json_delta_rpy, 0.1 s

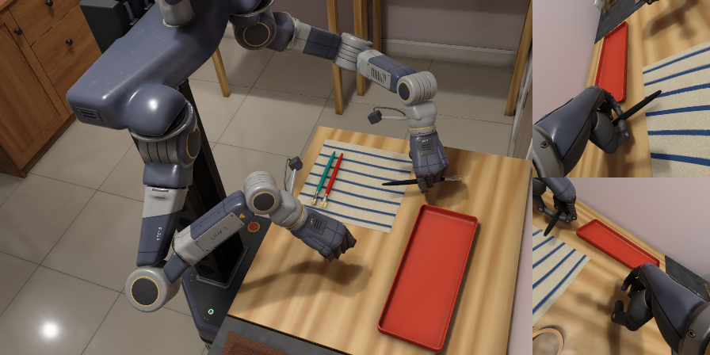R 392 -182 65, 0 17 -99, 100 -2 0, 11, tips 17 29 107, 18 65 108, 7 43 74, -10 40 66, -21 39 60. L 535 66 37, 4 9 -100, -42 91 6, 2, tips 18 -34 106, 19 -56 108, 7 -45 65, -10 -41 58, -21 -41 52. Base. Camera 655 -783 1027, -37 57 -73, 91 38 -16

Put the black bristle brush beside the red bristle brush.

{"left": {"position": {"x": -12.6, "y": -1.0, "z": -0.8}, "rotation": {"roll": 0.2, "pitch": 0.3, "yaw": 3.9}, "grip": 0.00}}
